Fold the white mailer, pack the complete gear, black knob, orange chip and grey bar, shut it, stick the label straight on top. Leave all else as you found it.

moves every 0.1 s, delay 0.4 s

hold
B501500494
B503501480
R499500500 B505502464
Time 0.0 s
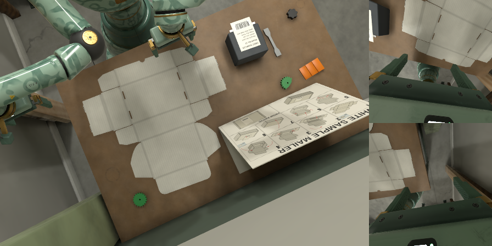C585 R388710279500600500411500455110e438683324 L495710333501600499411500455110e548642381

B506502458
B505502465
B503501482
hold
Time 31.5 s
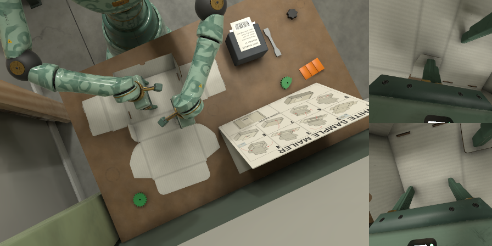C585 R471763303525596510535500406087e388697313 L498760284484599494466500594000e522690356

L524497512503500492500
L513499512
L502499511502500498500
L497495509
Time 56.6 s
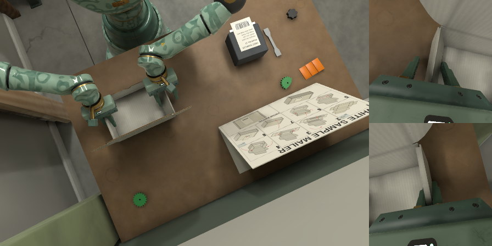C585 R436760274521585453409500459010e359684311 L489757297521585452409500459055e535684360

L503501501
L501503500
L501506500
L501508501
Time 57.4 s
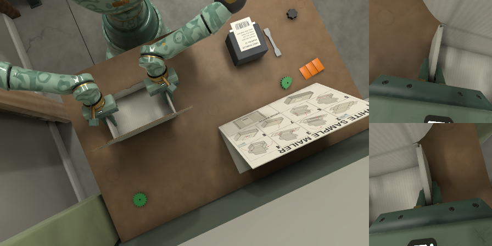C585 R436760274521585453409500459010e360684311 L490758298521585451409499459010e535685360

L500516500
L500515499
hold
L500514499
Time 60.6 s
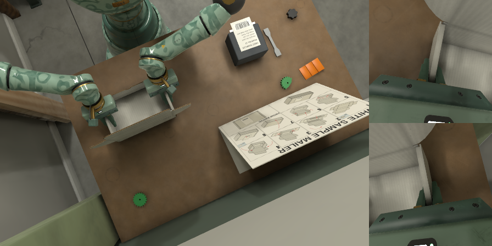C585 R436759274521586453409500459010e359684311 L489759298521586453409500459010e534685360

R512498544e512506498 L513498543
R510499538 L511500537
R506501525 L507500526
R503500514 L503500514
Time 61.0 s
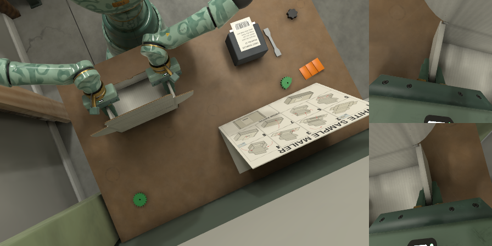C585 R439755285521585452409499460010e359684311 L492754308521586453409499459009e541683363

L501501506e501497500
Le500497499
R500500500
hold
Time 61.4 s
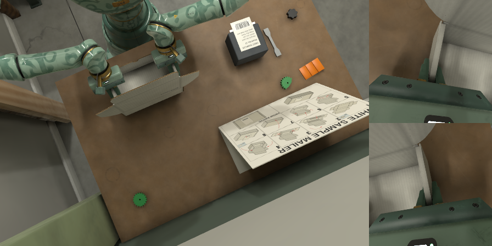C585 R443754298520585452408499460010e364687310 L496754322520586453409499459009e549682370

B501501501
B504502504
B509505510
L501500500 B515508517
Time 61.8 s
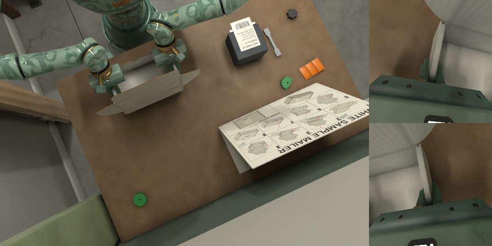C585 R443754299520585452408499460010e364687310 L496754323520586453409499459009e549682370

B519511522
B522513525
B524514527
B525514528
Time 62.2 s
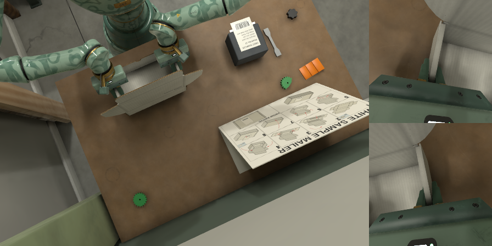C585 R447754297521585453409499458010e367687308 L499754322521586453410499457009e551682371

R500500500 B524514527
B523513525
B519511522
B515509517
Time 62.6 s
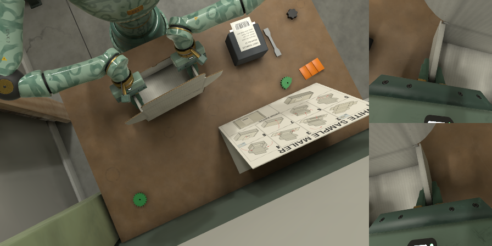C585 R465754292525585454413499451010e383687297 L515754320525586455413499451009e563682372

B510506511
hold
hold
hold
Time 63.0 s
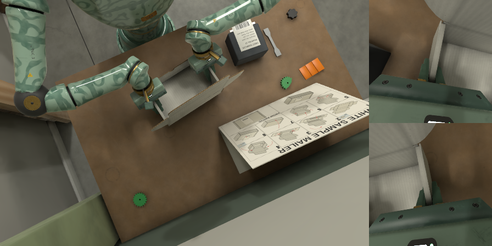C585 R482754287528586456416499445010e401687286 L530754319528586457417499445009e574682375

hold
hold
R501506500 L502506499
R500512500500501500500 L502512498
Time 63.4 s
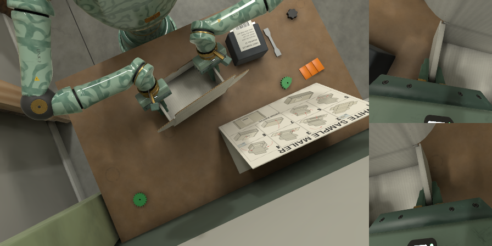C585 R485754287529585457417499444010e405687284 L533754319528586458417499444009e577682376

R500513500 L502513499
R500509500 L501510500
R499505500
hold
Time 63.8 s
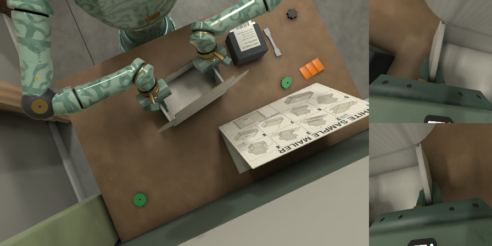C585 R485756287528586457417499444010e405688284 L533756319528586458417499444009e577682376

L500501500
hold
R499501500500500500529 L501501500499500499528
hold
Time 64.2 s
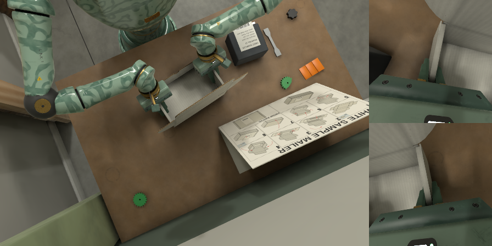C585 R485760287528586457417500445010e406690285 L533759319528586458417499444009e576685376

R500500500
hold
R500496501 L499497502
R497478506501499500500 L496479506501500500500
R494458511503499501500e495477492 L493459511502500501500e507475498
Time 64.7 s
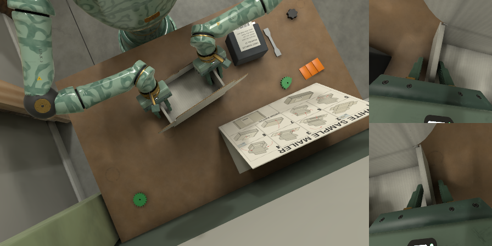C585 R485760287528586457417500445039e406690285 L533759319528586457417499444037e576685376

R490449511505499504500e495467490 L493449514505500503500e510465500
R487450504507500505500e492464491 L499451516507500505500e513463507
R479465488505500504500 L516465522505501504500
R472481470503500502500 L531480528502501503500
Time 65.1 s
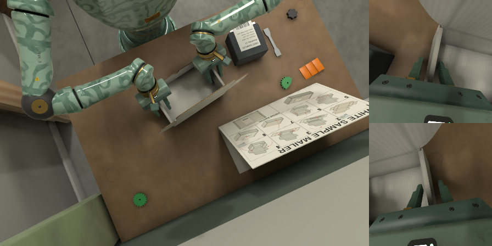C585 R484754288528587459417500444039e405688284 L532754320528587459417500444037e577683376

R474494458501501501500 L539492531500501502500
R480501451499501500500 L542498532499501501500
R488507448498501499500 L543504532500501501500
R493509445498502499500 L543506532501501501500
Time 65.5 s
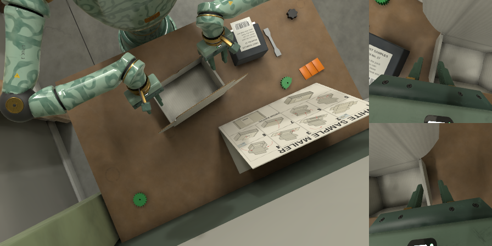C585 R477737286524591465417500444039e399675281 L536737329522591464417499445037e583670381

R495510446498502499500 L542507532501501501500
R496511446498501499500 L543507532501501501500
R496511446497501499500 L543507532501501501500
R496510446497501498500 L543507532501501500500
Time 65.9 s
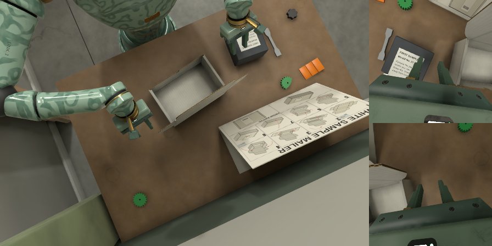C585 R469738265523590464416500445039e386673284 L554737342520591464416497446037e592668409

R496510446498502498500e515503496 L542508532502502500500
R496510446498502499500 L542508532
R497510446497501499500 L542509531502501501500
R496511448497501499500 L542510532502501500500
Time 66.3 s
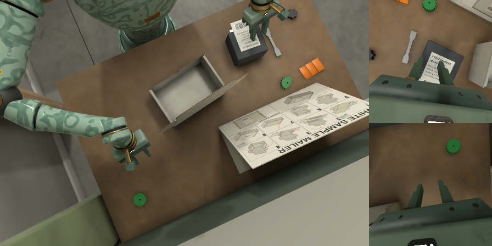C585 R467742241524589462415500447039e387675284 L572740356518592464415496448037e591667436

R497509454498501499500 L541511532502501499500
R498508462498501499500 L540512531502500499500
R499504478 L536512528502500499500
L530510523502500499500
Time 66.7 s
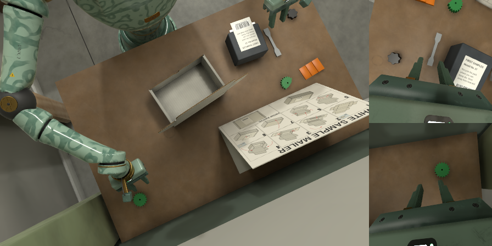C585 R466747218525588459414500448039e395677282 L590744370516593467414497449037e585664454

L517505514e497502504
R501500501e502499499 L505501505501500500500
hold
hold
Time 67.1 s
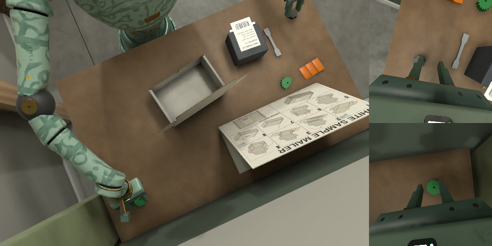C585 R464750205525587457414500449039e406681282 L607749383517594469414499450037e581662461

hold
hold
Le499503502
hold
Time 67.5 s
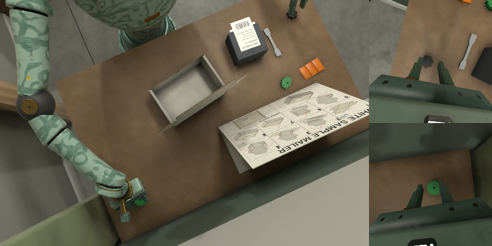C585 R465750205525587457414500449039e407681282 L609750385517594470414500450037e581662461

R500499501
hold
hold
R499500500
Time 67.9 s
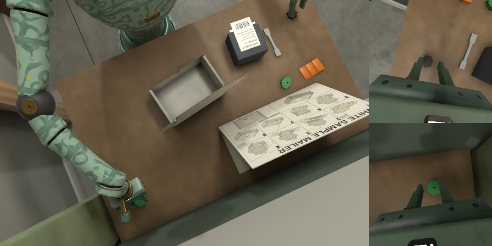C585 R465750205525587457414500449039e406681282 L609750385517594470414500450037e581662461

R497509501500500500536
R494524502
R494531503
R496527502e510511505
R499516501 Le500499500
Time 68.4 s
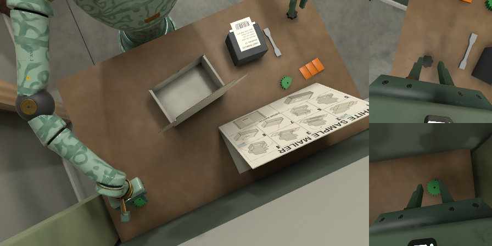C585 R465750205525587457414500449039e406681282 L609750385517594470414500450037e581662462

R500506500
hold
hold
hold
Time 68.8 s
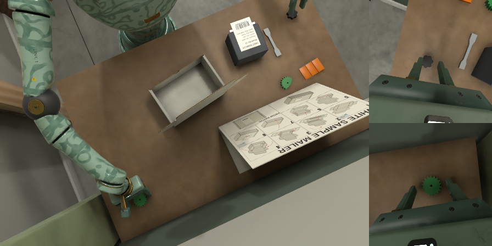C585 R463760206525587457414500449075e408686283 L609750385517594470414500450037e581662462

hold
R499500501500500500466
hold
hold
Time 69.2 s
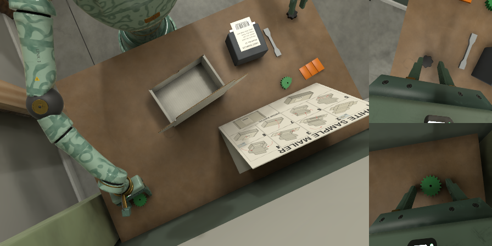C585 R463762206525587457414499449075e409687283 L609750385517594470414500450037e581662462

R500499500
R500497500
R501487501
R501477506
R502475522501500500500 L499499501
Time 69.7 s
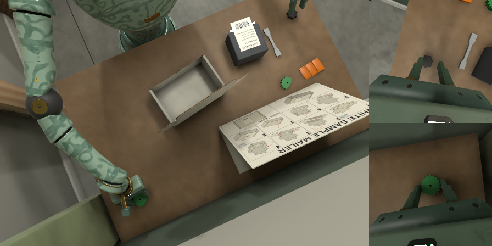C585 R463762206525587457414500449051e409687283 L609750385517594470414500450037e581662462

R503478540
R505483552502499501500
R506486556
R506487556502498501500e478489504
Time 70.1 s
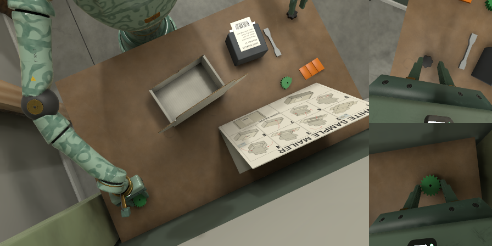C585 R463757207525587457414499449050e406685283 L609750385517594470414500450037e581662462

R506487556
R506487556502499501500
R505488557502499501500
R505488556502499501500
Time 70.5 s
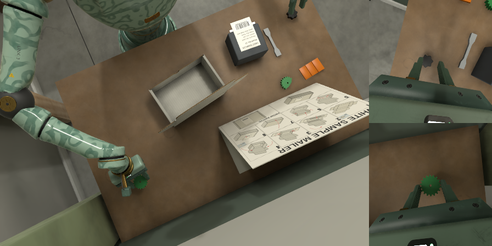C585 R465749227525587458414499449050e392679283 L609750385517594470414500450037e580662462

R506488556502499501500
R508488556502499501500
R512489555502498501500e515497495
R520492552502498501500 Le499501500
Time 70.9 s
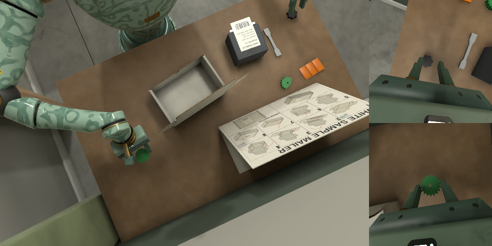C585 R467744250525588460415499447050e385676285 L609750385517594470414500450037e581662462

R528496548502499501500
R536499544502499501500
R541500539502499501500
R539501535501499501500
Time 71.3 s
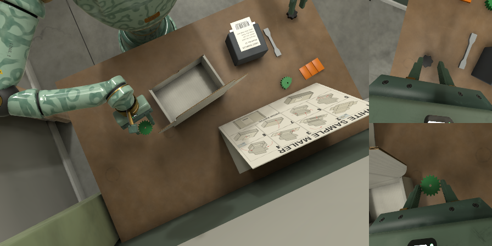C585 R471739274525589462416500446050e387675284 L609750385517594470414500450037e581662462

R533501529
R520500518
hold
hold
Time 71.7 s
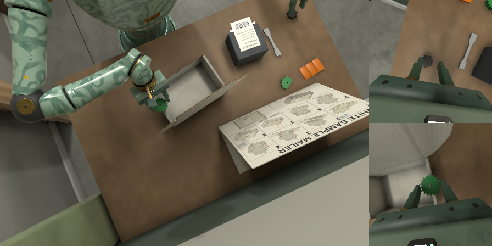C585 R485738292524590464417500445050e408678281 L609750385517594470414500450037e581662462

hold
hold
hold
R500522501
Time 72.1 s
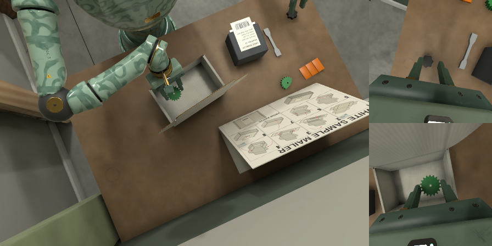C585 R494738301523590464417499444050e421679282 L609750385517594470414500450037e581662462

R500542501
R500546501
R500539501
R499529501e499514506
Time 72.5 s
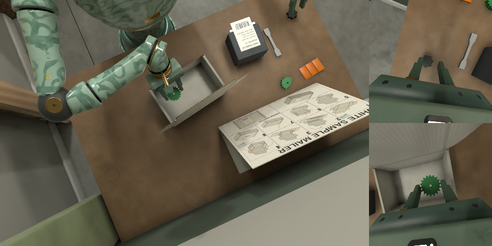C585 R494738301524590465417500444050e421679282 L609750385517594470414500450037e581662462

R499520501
R500510500
R499504500501500500500
hold
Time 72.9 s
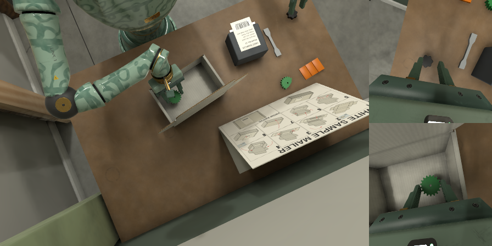C585 R494756301523591465417499444050e421690285 L609750385517594470414500450037e581662462

hold
hold
hold
R500500500500500500510 L500500500500500500526
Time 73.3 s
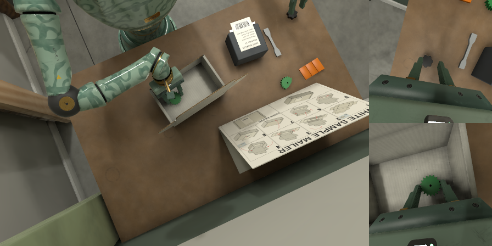C585 R494761301524591465417500444050e420693286 L609750385517594470414500450037e581662462

R500500500500500500509
hold
hold
R500488501
R500467501
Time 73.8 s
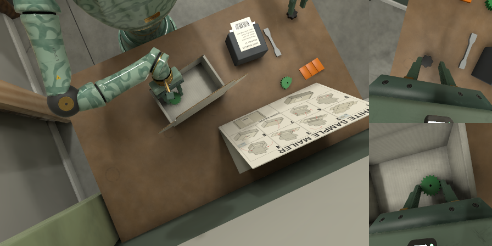C585 R494761301524591465417500444052e420692286 L609750385517594470414500450058e581662462

R499453499
R498449498500498501500
R492456492500489502500
R482467480500475505500
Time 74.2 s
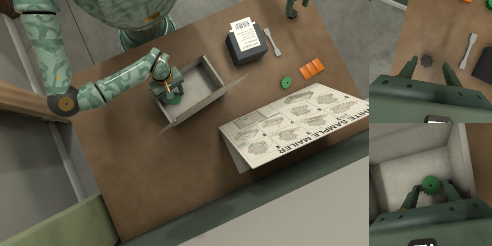C585 R494759301524591465417500444059e420692286 L609750385517594470414500450063e581662461

R473477470501464507500 L500507502
R469482467502459507500 L502523505
R469483466501458507500 L504531506
R469483466501458508500 L503526504
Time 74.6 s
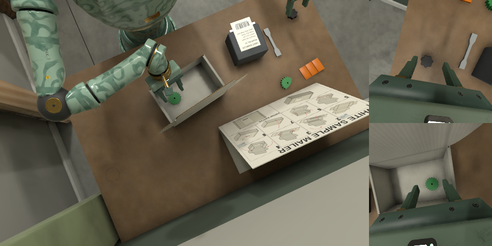C585 R493740299525591467421499439059e417680282 L609750385517594470414500450063e581662461

R468484466501457508500 L501516502
R467484466501457508500
R466484466501457508500
R466484466501457508500
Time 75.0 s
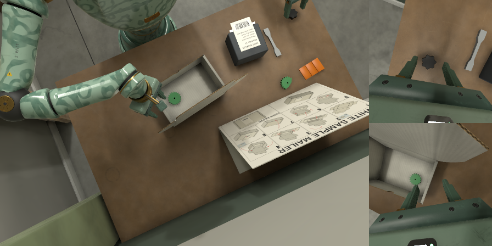C585 R481731286529594485467495406059e394672282 L610758386517594470414500450063e582663458

R474488474501467506500
R487494488500483503500
hold
hold
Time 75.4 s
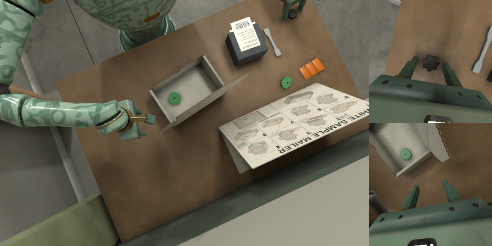C585 R467724271522598504528497404059e385667284 L610762387517594470414500450063e583664457

L500500500
R500500500
hold
R500500500
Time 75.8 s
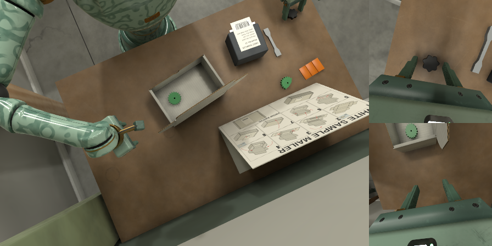C585 R460721264515598510556500417059e384666284 L610762387517594470414500450063e583664457

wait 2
L500499500500500500466
R499500500
hold
R500500500
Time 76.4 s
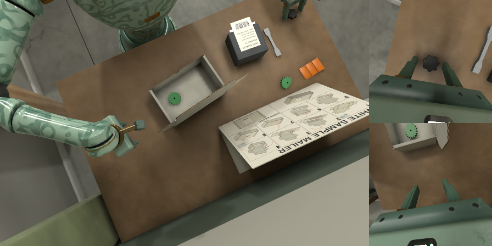C585 R460721264515598510556500417059e384666284 L610762387517594470414500450063e584664457

L499494500
L498482499
L491474494
L477474484
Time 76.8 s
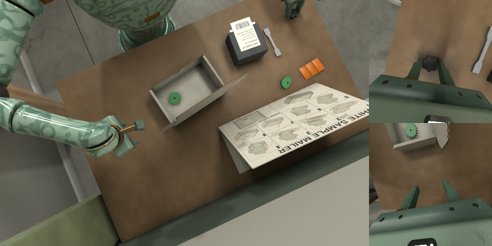C585 R460721264514598510556500417059e384666284 L610762387517594470414500450040e584664457

L466477476499499500500
L461478471
L459479470499500500500
L458480470499500500500
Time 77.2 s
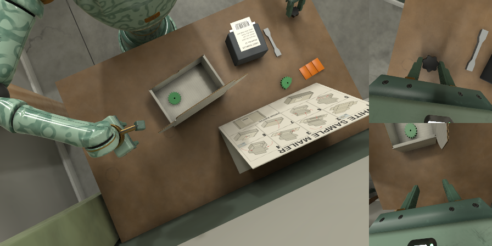C585 R460721264514598510556500417059e385666284 L609756386517594470414500450039e582663459

L458481470
L459481469499499500500e514504469
L459483468e515502460
L459487467e515501451
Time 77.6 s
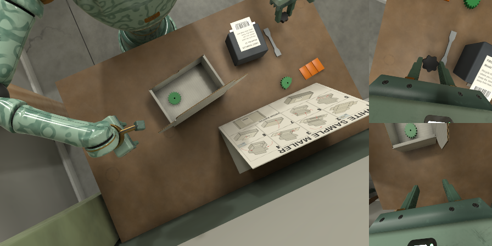C585 R460721264514598510556500417059e384666284 L593746374518593469414500449039e584663457

L459493466500499501500e512502442
L460497464501498500500
L460500463
L460501463501499500500
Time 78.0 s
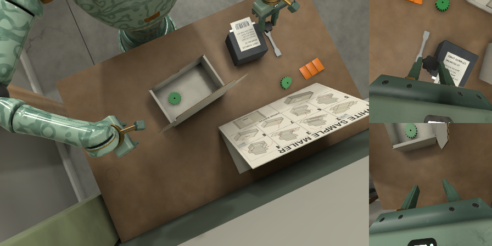C585 R460721264514598510556500417059e385666284 L576738360519593468415499448039e589665443

L460501463501499501500
L460500463501499501500
L460500463e478498439
L460501463500500500500e474498443
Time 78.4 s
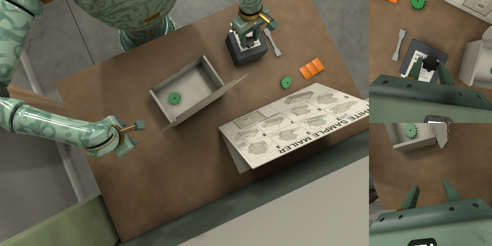C585 R460721264514598510556500417059e385666284 L559736345519593469416500446039e593666416

L461501464
L460500464
L460500463
L460501462
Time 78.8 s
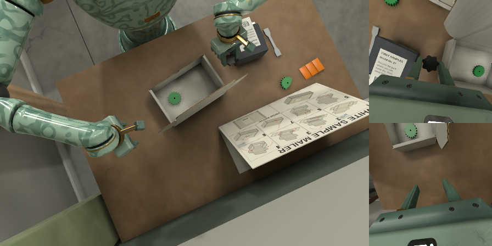C585 R460721264514598510556500417059e385666284 L542737329519594471417500445039e586667388

L460501462
L460501463499499501500
L462500465
L466500468
